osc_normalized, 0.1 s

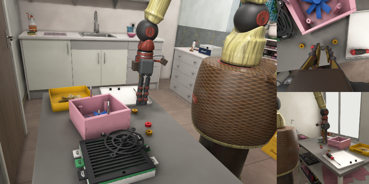R 462 96 98, 1 0 -100, 22 -98 0, 19. Camera 510 848 434, -4 -93 -37, -100 2 7

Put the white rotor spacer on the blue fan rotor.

[0.076, 0.023, 0.051, 0.000, 0.000, 0.000, 0.73]
